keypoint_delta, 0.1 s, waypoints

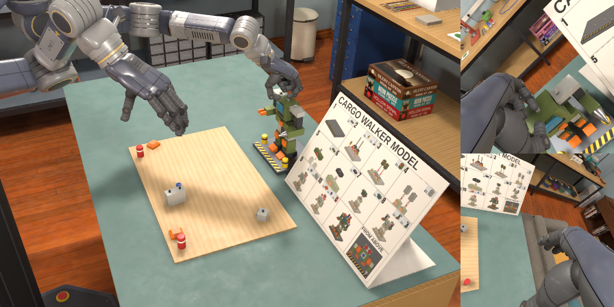R -150 503 808, 0 100 0, 97 0 -25, 96, tips 15 -12 123, 21 106 124, 4 106 125, -13 107 122, -28 104 102. L 147 714 1252, 0 100 0, -97 0 -23, 8, tips 18 -31 107, 18 -64 108, 6 -44 74, -10 -40 66, -21 -39 59. Base. Camera 914, 0 59 81, 100 1 0

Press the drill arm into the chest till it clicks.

R500500501500500500500499500 L499501500505500503496500502t500500500i500500500m500500500r500499499l501500499 B500500501
